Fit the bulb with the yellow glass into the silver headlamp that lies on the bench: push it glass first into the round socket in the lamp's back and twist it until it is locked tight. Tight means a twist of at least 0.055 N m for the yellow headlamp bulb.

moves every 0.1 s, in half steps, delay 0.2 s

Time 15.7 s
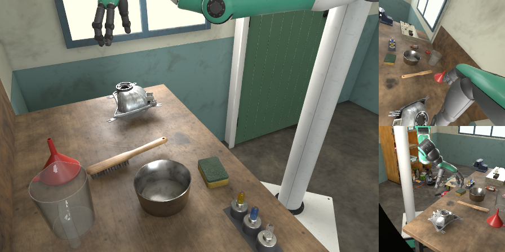C534 R441566481500600500469500405119t521486652i530630654m506630655

hold
R504506493497502500500
R508514483494506500500
R515532464489512500500
R524550443483518500500
R535564425477524501500
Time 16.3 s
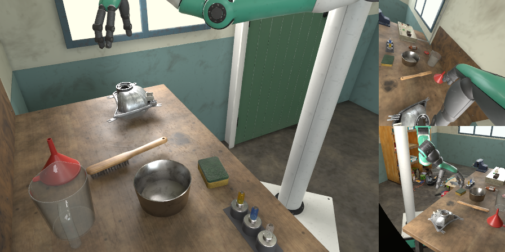C534 R443570477500600495464496407119t521486652i530630654m506630655

R543568414475526501500
R551562408474522498500
R557554405477520492500
R562542405480516489500
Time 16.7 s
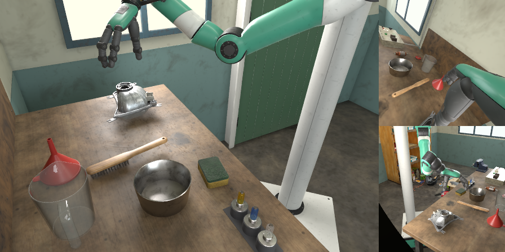C534 R452583458497598479448480417119t521486652i530630654m506630655

R568532402481512488500
R568524408481510485500
R563520416484508485500
R549514436487506488500
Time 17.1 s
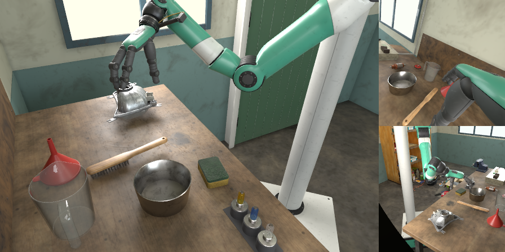C534 R467591436503594465437475427119t521486652i530630654m506630655

R531510458491504492500
R516506477
R507502493497500497500
hold
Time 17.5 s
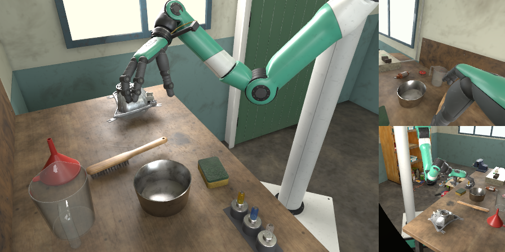C534 R475593425507591459433474431119t521486652i530630654m506630655

hold
hold
Ri499500500m500498500
Ri497500500m500476498
Ri494500500m500446482
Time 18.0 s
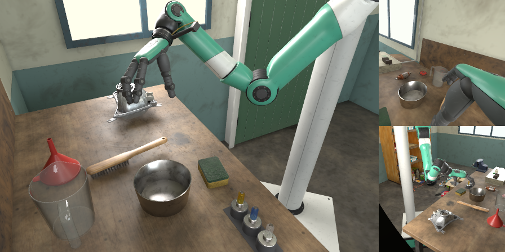C534 R476593426508591459432474431119t521486652i530630654m506630654

Ri493500499m502433454
Rm503450448
Rm502478462
hold
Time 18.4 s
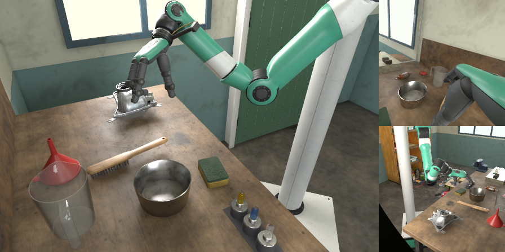C534 R476593426508591459432474431087t521486652i523627654m507560614

Rm500498492
Ri499499500m500499494
R505502494t500506501i499494500
R514504485501500499500t500511501i500489500
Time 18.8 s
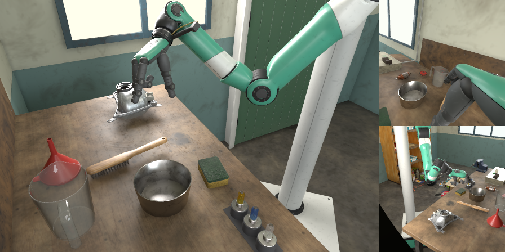C534 R476593426508591459433474431083t521486652i522625654m508554595

R527510471501500496500t500513501i500491499
R543518455503500491500t500513500
R554522443501500490500t500512500i500494499
R559524438501500490500t500513500i500490500
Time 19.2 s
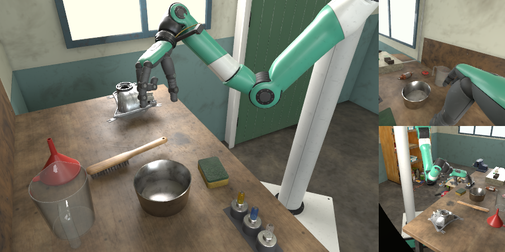C534 R480595421510591459432476431064t522498653i522612655m508554593

R561526439503502489500t500513500i500487500
R562526437503502489500t500511500i500488500
R562526437500500489500t500509500i500495500
R559524438500500489500t500502500i500497500
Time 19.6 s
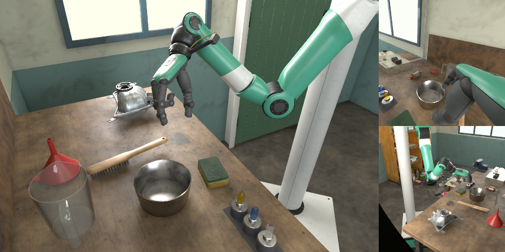C534 R494601407517591461429483431043t522514653i522601655m508554593

R559524438503502489500t500502500
R562524437503502489500i500496500
R562524437500500489500t500509499i501489499m501500497
R560526436500500489500t500502500i500498500m500501500
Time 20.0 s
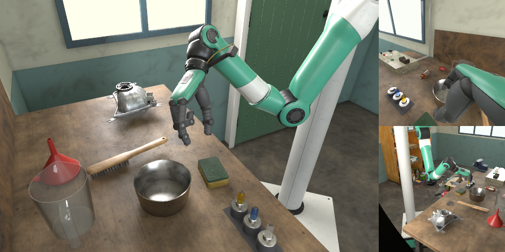C534 R510607392525589463427491432035t522519653i522596655m508554593

R559526440501502490500i500503500
R556522443501502490500t500497500m500500502
R545518455500502492500t500498500
R529512469500502494500
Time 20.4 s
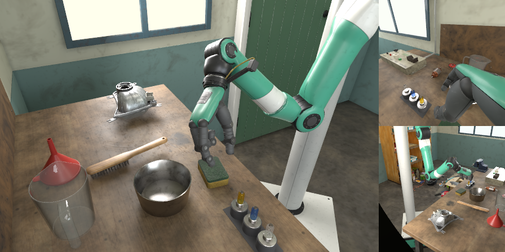C534 R523613378531588463426498433033t522522653i522595655m508555593

R515506484
hold
hold
hold
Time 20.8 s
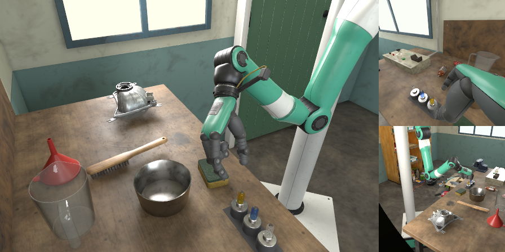C534 R528614374533587463426500433034t522521653i522596654m509554593

hold
R503510494t500504500i500497500
R505524486t500505500i500496500
R508540477t500505500i500496500
R510552469t500504500i500496500
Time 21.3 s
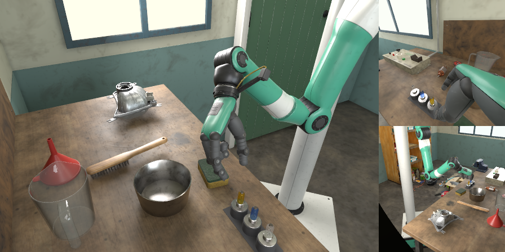C534 R528615373533587463426500433033t522521653i522595654m509554593

R512550470t500503500i500496500
R514544477500500500500t499503500i500496500
R512536484t499503500i500496500
R510526487t500503500i501496500
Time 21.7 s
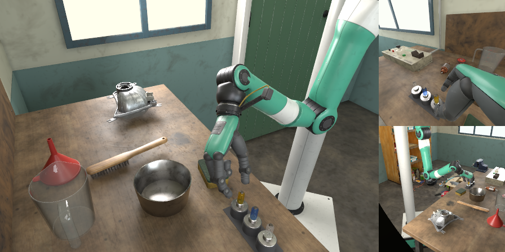C534 R530625367534587463426500433025t522527653i522590655m509554593

R505512494t500504500i500496500
Ri500496500
Rt500504500i500496500
Rt500504500i501496500
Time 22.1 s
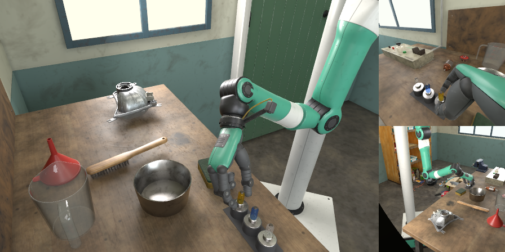C534 R532631365534587463426500433018t521531653i523585655m509554593

Rt500504500i500496500
Rt500504500i500496500
Rt500504500i500496500
Rt500504500i501496500
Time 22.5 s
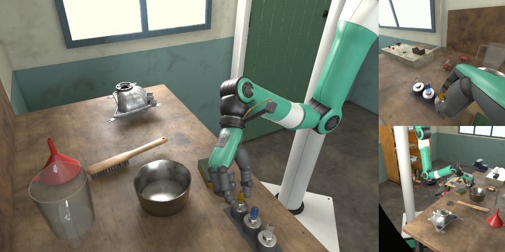C534 R532631365533587463426500433012t521535653i523581655m509554593

Rt500504500i501496500
Rt500504500i501496500
Rt500504500i500496500
Rt500504500i500496500
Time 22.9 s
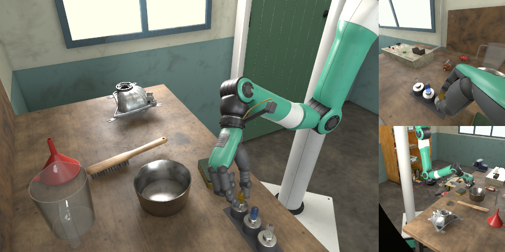C534 R532631365533587463426500433005t522540653i524576655m509554593

R500498500t500502499i500498499m500500499
R500486500t500506498i501494498m500500497
R500470500t501510496i502490496m500499496
R500448500t501511497i502490497m500500496
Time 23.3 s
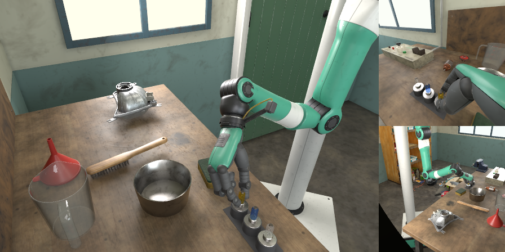C534 R532631365533587463426500433002t522541654i524574655m509554593

R499430501i502489497m500500496
R495426514506502505500i501490497m500500496
R487430531514506511500m500500496
R480444553525510518500m500500496
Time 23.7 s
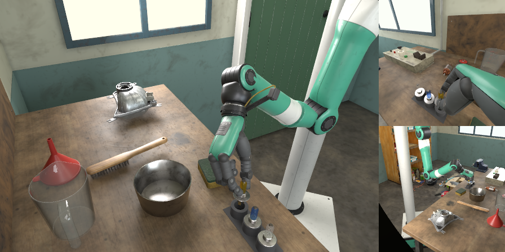C534 R532618365532587463425500433000t521543653i525573655m509554588

R474462571532514525500
R470478581538516527500m500500496
R467490587543518530500
R466498592547518528500
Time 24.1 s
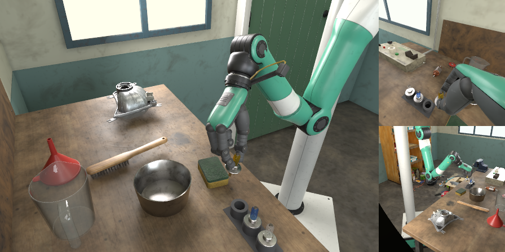C534 R526608379515597479420500441001t521543653i524573655m509554583

R466504592549520527500m500501498
R464510590549520524500
R464514590549518524500
R463518589552518524500
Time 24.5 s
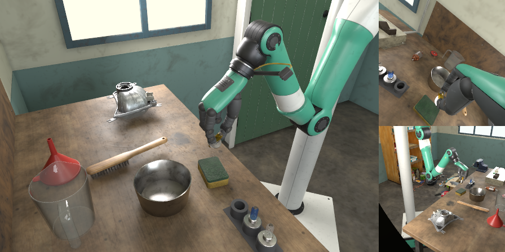C534 R517608400494599512412500453001t521543653i524573655m509555580

R461524587554518521500
R461532585554518518500
R467542579553516517500
R475562559546510516500
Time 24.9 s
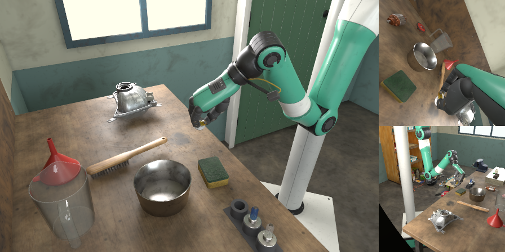C534 R508612422483586549406500467001t521543653i524573655m509555579

R484580534539506512500
R493584516530502509500
R500582503521500506500
R501566499513498504500
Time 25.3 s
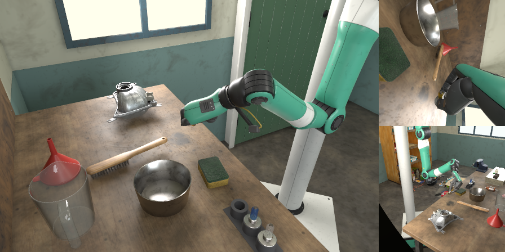C534 R504623433481567572403500475001t521543653i524573655m509555579

R501548499
R500532500501498501500
R500524500
hold
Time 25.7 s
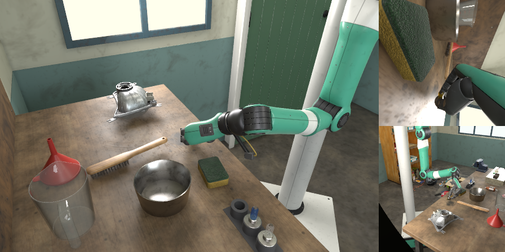C534 R503637434479558579403500475001t521543653i524573655m509555579

R500504500
R500502500
hold
Rt501508498i501492498m500501499
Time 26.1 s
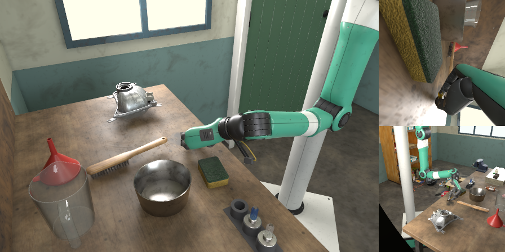C534 R503640434479557579403500474001t521543653i524573655m509555579

Rt500503499i500497499m500500499
Rt500499500i500501500m500499500
Ri500501500m500499501
Rt500498500i500502500
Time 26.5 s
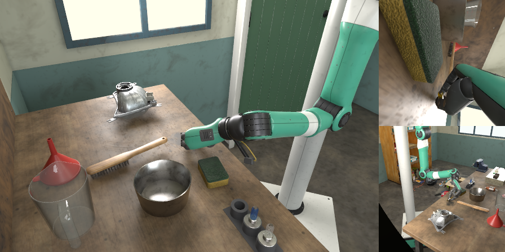C534 R503640434479557579403500474002t521542653i524574655m509556579

Rt500498500i499502500
Rt500494500i499506500m500500502
Rt501489500i499511500
Rt500484500i498516500m500499509
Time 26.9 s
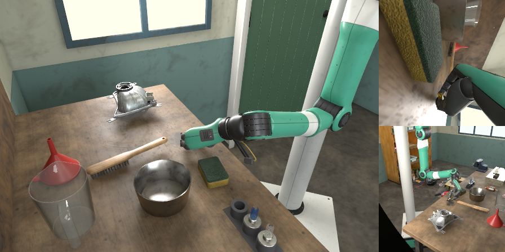C534 R503640434479557579403500474005t521540653i524576655m509555580

Rt500485500i498515500m500501506
Rt500490500m500500508
Rm500500506
hold
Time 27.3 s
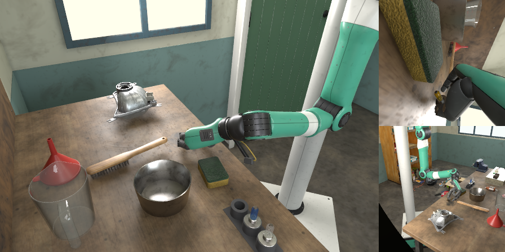C534 R503640434479557579403500474030t521523653i522593655m509555587

hold
hold
hold
R500496500
R500484500494500497500
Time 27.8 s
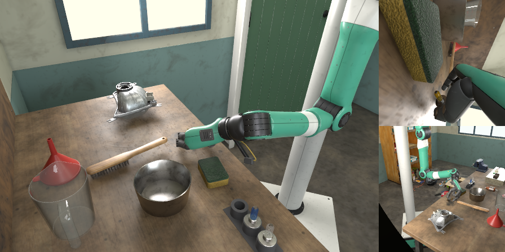C534 R503640434479557579403500474034t521521653i521595655m509554592

R499470501486500495500
R499454504476500494500
R499446510467502491500
R496452518456502489500
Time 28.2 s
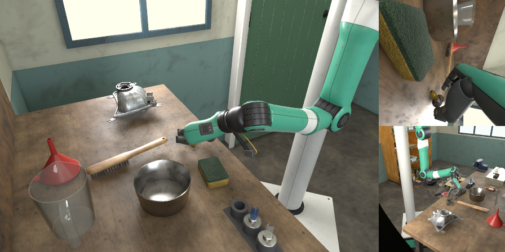C534 R503635434480564574403500474034t521521653i521595655m509554592

R492464526449500487500
R492476529446500485500
R492484529446500485500
R491490530446500487500
